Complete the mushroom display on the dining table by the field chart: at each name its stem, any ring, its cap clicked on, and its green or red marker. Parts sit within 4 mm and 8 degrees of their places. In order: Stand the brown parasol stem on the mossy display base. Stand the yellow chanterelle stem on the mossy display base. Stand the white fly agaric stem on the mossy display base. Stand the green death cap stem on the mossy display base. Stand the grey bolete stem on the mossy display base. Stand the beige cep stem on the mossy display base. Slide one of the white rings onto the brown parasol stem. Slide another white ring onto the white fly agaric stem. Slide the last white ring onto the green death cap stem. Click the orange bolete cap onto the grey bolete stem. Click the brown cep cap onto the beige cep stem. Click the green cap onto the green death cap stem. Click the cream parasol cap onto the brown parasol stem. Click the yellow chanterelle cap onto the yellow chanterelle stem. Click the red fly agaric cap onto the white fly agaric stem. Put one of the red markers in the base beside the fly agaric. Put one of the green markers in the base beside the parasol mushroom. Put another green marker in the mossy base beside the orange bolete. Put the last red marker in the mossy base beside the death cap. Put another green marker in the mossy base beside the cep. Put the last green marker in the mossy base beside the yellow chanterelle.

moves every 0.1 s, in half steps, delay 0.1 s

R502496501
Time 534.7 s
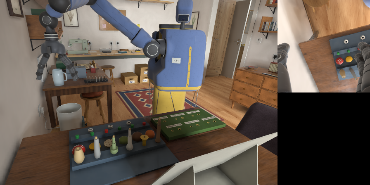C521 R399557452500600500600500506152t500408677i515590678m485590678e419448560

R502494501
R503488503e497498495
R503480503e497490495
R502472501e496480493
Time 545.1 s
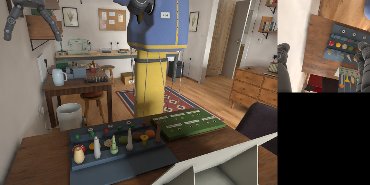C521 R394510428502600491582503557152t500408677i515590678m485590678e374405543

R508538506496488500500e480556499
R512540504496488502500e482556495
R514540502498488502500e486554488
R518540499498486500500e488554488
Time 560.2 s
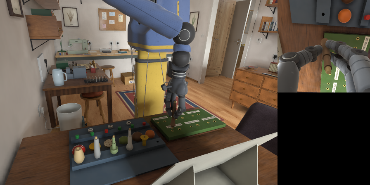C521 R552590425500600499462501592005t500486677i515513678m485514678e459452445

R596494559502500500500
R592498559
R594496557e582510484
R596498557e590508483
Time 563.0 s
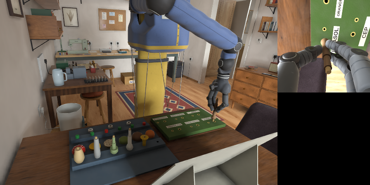C521 R619602464500600500462500592005t500487677i515513678m485514678e524468442

R506494502
hold
hold
hold
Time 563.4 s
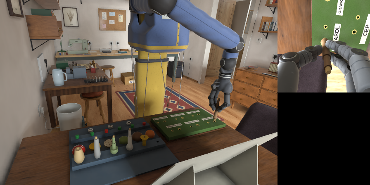C521 R620601464500600500462500592005t500487677i515513678m485514678e525468442

hold
R502500502
hold
R500500502
R500502502
R500506504
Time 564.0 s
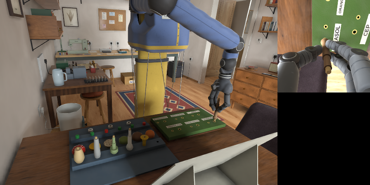C521 R620602464500600500462500592005t500487677i515513678m485514678e525468442

R500506504
R502506502
R502506502
R500508502
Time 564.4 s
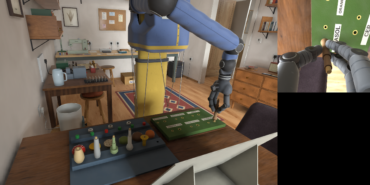C521 R620604464500600500462500592005t500487677i515513678m485514678e525469442

R500506502
R502506502
R502506502
R502506504
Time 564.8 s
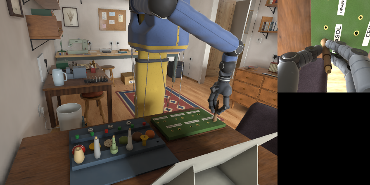C521 R620606464500600500462500592005t500487677i515513678m485514678e526471442

R500504504
hold
hold
R502498502
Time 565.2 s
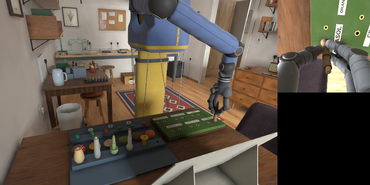C521 R620607464500600500462500592005t500487677i515513678m485514678e526471442

hold
hold
R500498504
hold
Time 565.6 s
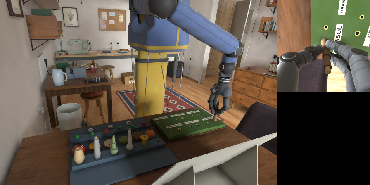C521 R620607464500600500462500592005t500487677i515513678m485514678e526471442

hold
Rt500502499i500498499m500497499
Rt500501500i500499500m500499500
Rt500499500i500501500m500501500
Rt500497500i500503500m500503500
Rt500496500i500504500m500504500
Rt500492500i500508500m500508500
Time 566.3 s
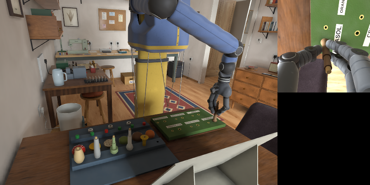C521 R620607464500600500462500592009t500484677i515515678m485516678e526471442

Rt500486500i500515500m500515500
Rt500479500i500521500m500521500
Rt500480500i500520500m500519500
Rt500486499
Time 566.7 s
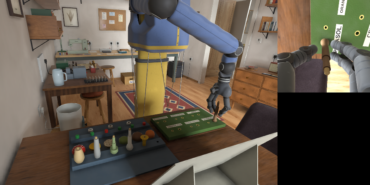C521 R620607464500600500462500592044t500467677i515532679m485533679e526471442

hold
hold
hold
hold
hold
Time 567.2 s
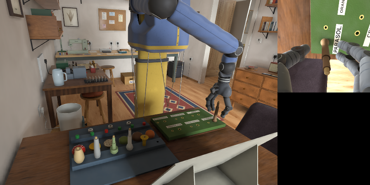C521 R620607464500600500462500592063t500456676i515542679m485541679e526471442

hold
R500490502
R500478502
R496464500
R486452494
R465450483
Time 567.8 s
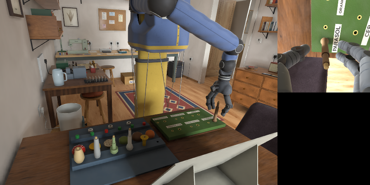C521 R619601463501600500462500592063t500456676i515542679m485541679e523467442

R439458470
R421468456
R410480451e410478493
R406488451e410480497
